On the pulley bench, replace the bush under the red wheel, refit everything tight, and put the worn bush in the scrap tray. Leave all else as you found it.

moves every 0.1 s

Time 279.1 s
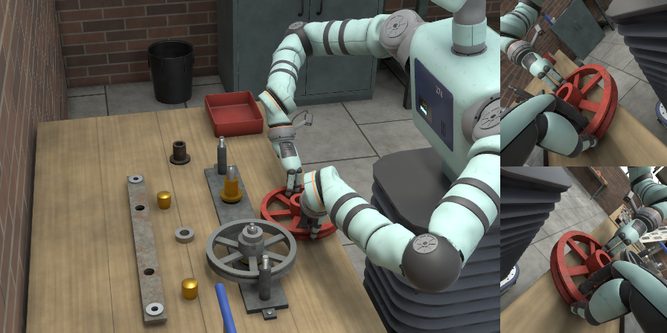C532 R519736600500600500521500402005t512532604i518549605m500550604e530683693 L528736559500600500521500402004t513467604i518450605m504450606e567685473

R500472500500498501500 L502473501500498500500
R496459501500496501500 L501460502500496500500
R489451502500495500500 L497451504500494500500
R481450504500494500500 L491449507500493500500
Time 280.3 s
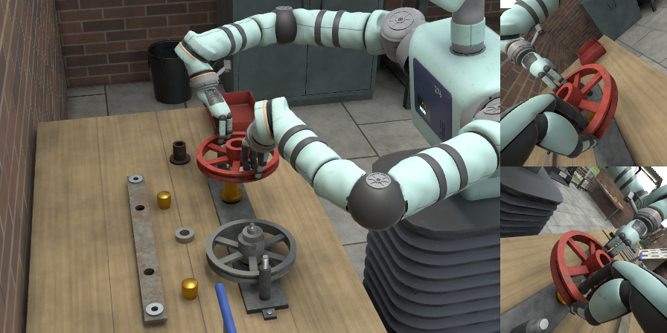C532 R478709610501600499546499411005t513532604i518549605m500550604e518669679 L497708573501600500546499411004t513467604i517451605m504450606e547667490

R491498502 L492498503500499501500
R499497500501500501500
hold
Rt506542467m500484491
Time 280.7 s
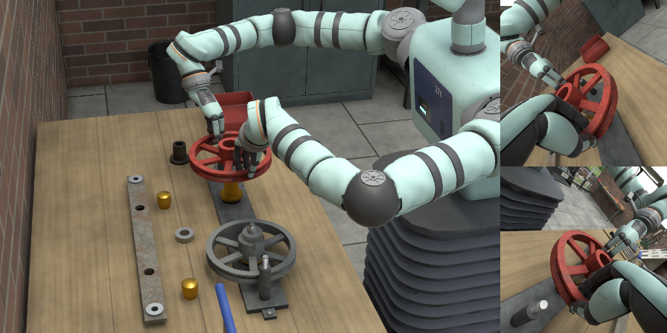C532 R475709611500600499547499412005t513532604i518549605m504550605e517669677 L495709574500600500547499412004t513467604i517451605m504450606e546668492

R502498500 L502499500
R502506500500500501500 L502507499500499501500
R502515499500500502500 L502515499
R502518499 L502519499500500501500
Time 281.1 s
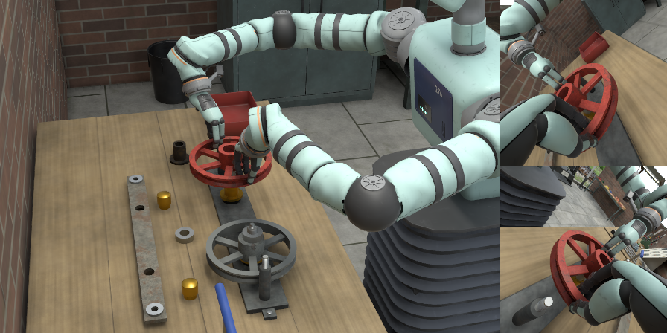C532 R475713611499600500547500412005t513532604i518549605m504550605e518671677 L495713574500600500547500412004t513467604i517451605m504450606e546671492

R502517499 L502518499
R501511498500497500500 L504512500500497501500
R500505497500494500500 L506505501500494501500
R499502497500493501500 L507502502500493500500
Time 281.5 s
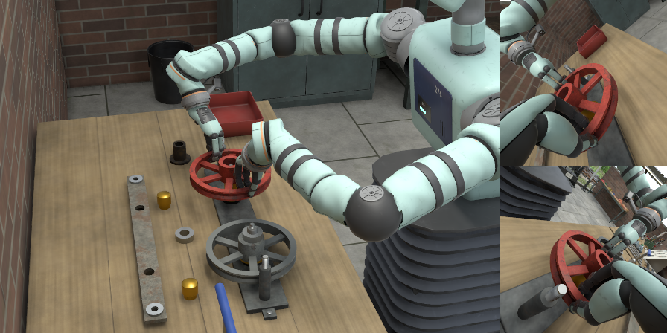C532 R474721610499600499551500414005t513532604i518549605m504550605e517675675 L496720574499600500551500414004t513467604i517451605m504450606e547675492

R498502497500493501500 L507503502500493500500
R498504497501493500500 L506504503500493500500
R498502497501494500500 L505502502500494500500
R500499498500496501500 L504499501500496500500
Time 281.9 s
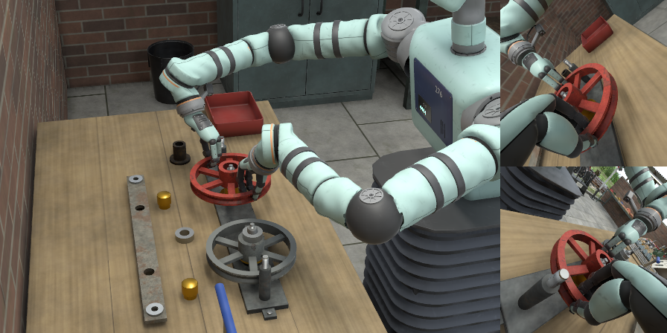C532 R472724609499600499559500419005t513532604i518549605m504550605e515676669 L497723575499600500559500419004t513467604i518451605m504450606e547676492

hold
hold
hold
hold
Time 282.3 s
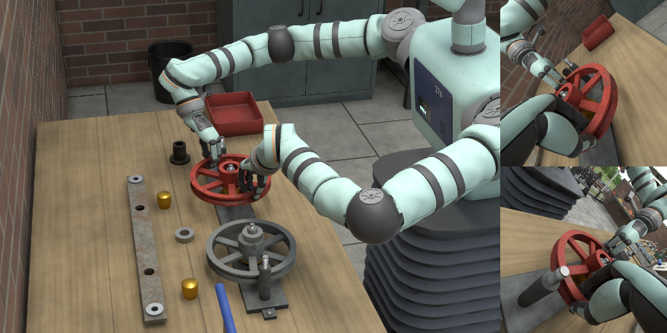C532 R472724609499600499560500420005t513532604i518549605m504550605e515677669 L498724576499600500560500420004t513467604i518451605m504450606e547676492

hold
L502496499
L503496499
L503496499
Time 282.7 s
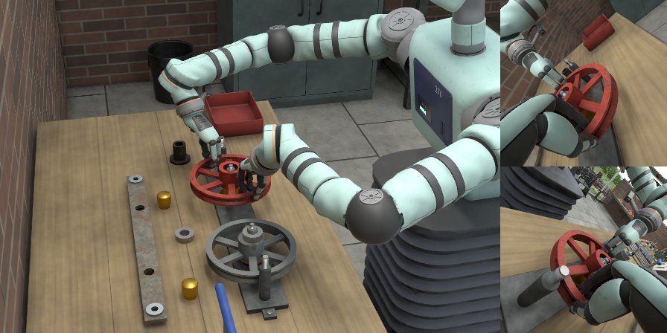C532 R472724609499600499560500420005t513533604i518549605m504550605e515677669 L498724575499600500560500420004t513467604i518451605m504450606e547677492

hold
hold
R500499498500496500500 L504500501499496500500
R498503496500493500500 L506503502499493500500
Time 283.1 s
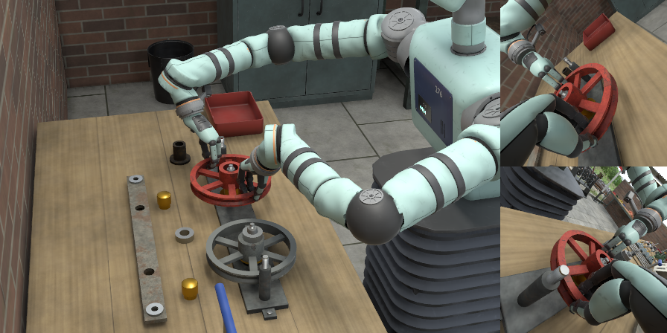C532 R472724608499600499562500422005t513533604i518549605m504550605e515677668 L498724576499600499562500421004t513467604i518451605m504450606e547677492

R497505496501492500500 L507504503500491500500
R497504496501491500500 L508505504500491500500
R498504495500491500500 L508505504500491500500
R498504495500491501500 L507505504500491500500
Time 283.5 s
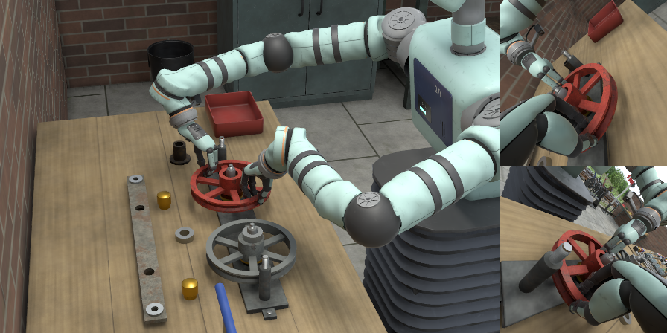C532 R470728607500600499572499430005t513533604i518549605m504550605e513678659 L500728578499600499572500430004t513467604i517450605m504450606e547679494

R498503495500491501500 L507505504500491500500
R499503496501492500500 L506503503500492500500
L505503502t507458467i498532479m501520488
hold
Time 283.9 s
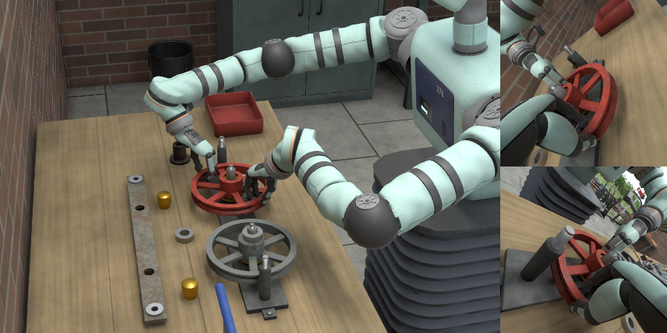C532 R469730605500600499579499438005t513533604i518549605m504550605e512678650 L502730579499600499579500438004t513467604i518450605m503450606e547682495

R501500500500499501500
L501501499
hold
R502499501500501500500
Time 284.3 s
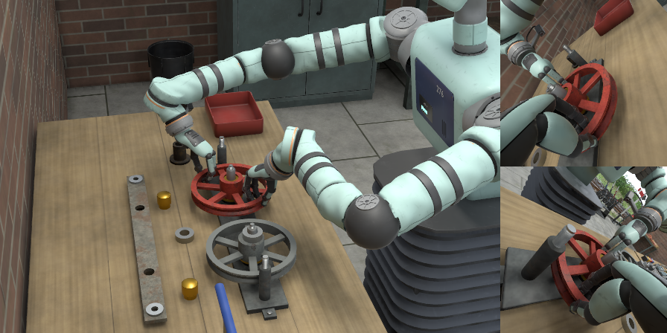C532 R469731605500600499579500439005t513533604i518549605m504550605e512678650 L502730579499600499579500438004t513467604i518451605m503450605e547682495

R504499503500505500500 L499500496500504500500
R506499505500509501500 L497500494500509500500
R508499506500511501500 L496500493500511500500
R508500507500512500500 L495500493500512500500
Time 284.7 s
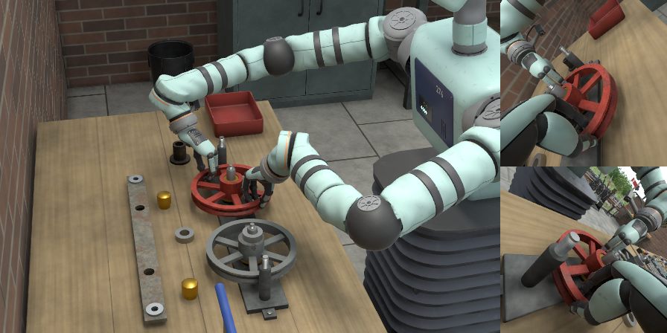C532 R470731607499600499572500430005t513532604i518549605m504550605e513680659 L500731577499600500571500430004t513467604i518451605m503450605e548681494

R508500507500513500500 L495501493500512500500
R508500506500513500500 L495501493500512500500
R508501505500511500500 L494502494499511500500
R507501505500510500500 L495502495499510501500
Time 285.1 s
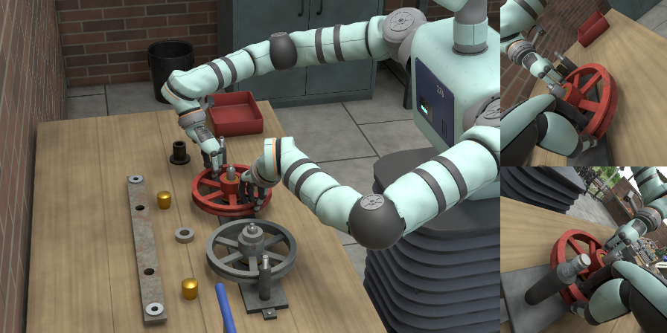C532 R473731609498600499558500418005t513533604i518549605m504550605e516681669 L498731575499600500558500418004t513468604i518451605m503451605e548680493

R505501503500506500500 L497502496500506500500
L499502498500502500500
hold
hold
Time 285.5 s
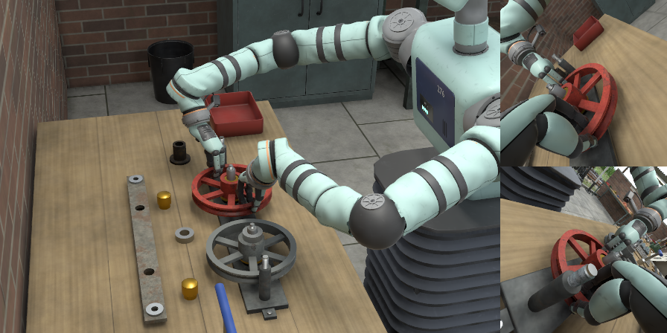C532 R474731610498600499553500415005t513533604i518549605m504550605e518681672 L497731575498600500553501415004t513468604i518451605m503451605e548680493

R501504500t503535478i498475486m500488494 L501504499t504465478i498525486m501515492
R501504500500499500500t500513495i499491497m500496499 L501505499499499499500t501487495i499509497m500505498
Rt500499500i500501500m500501500 Lt500501500i500499500m500499500
R500503500i500501500 L500503498t501501500i500499500
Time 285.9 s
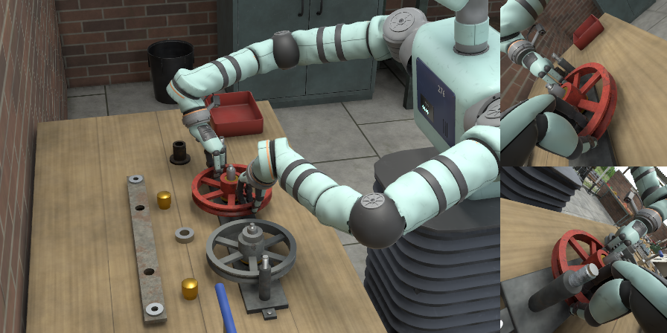C532 R474732610498600499554500416008t513531604i518551605m504551605e518682672 L497731574499600499554500416008t513469604i518449605m502449606e548680493

R500497500t500499500i500502500m500502500 L500497498500500500500t500502500i500498500m501499500
R501487500500501500500t500498500i500501500m500502500 L501487499t500502500i500499500m500498500
R502478500t500493500i500504500m500505500 L503478500t500507500i500495500m500495500
R503471500500503500500t500487500i500511499m500512499 L502472500500499500500t500513500i500489500m500489499
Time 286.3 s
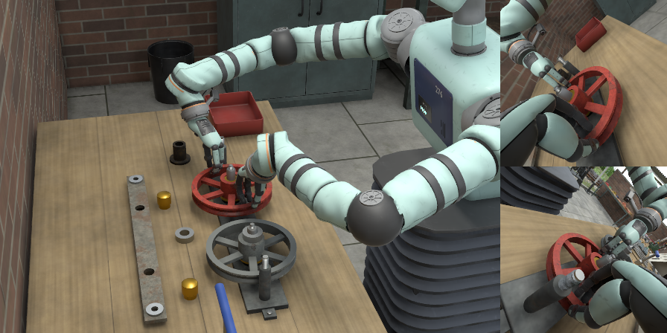C532 R474726610498600499553500415015t513527604i518554606m504555605e517680673 L497726574499600499554500416015t513473604i518446606m503445606e547677492

R502461502500518500500t500485500i500514499m500513500 L496464498500491500500t500516500i500485500m501485499
R501453506500536500500i500509500m500508500 L487459494500480500500t500518500i500482500m501483500
R502452513500546499500 L473464488500472500500t500513500i500488500
R502456520499550499500m500499500 L460475484501468500500i500494500m500494500
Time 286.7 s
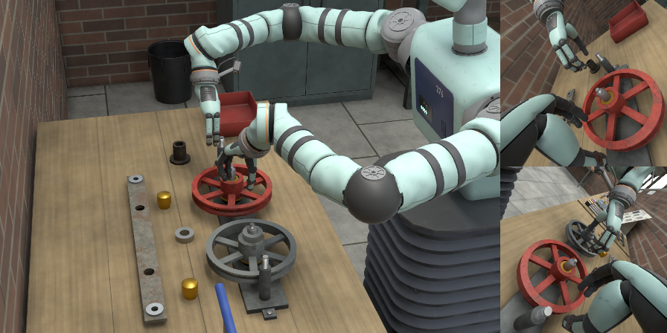C532 R474707614499600501500501400039t513514604i518565605m504565605e522669686 L487710570499600499578500437051t513492604i518428606m504428606e545666492

R502467529499551499500 L452488480501465500500
R502478537499551499500 L450500478500463500500
R503488543499551500500 L454516480500463501500t500501500
R503495545499551500500 L463531484500465501500
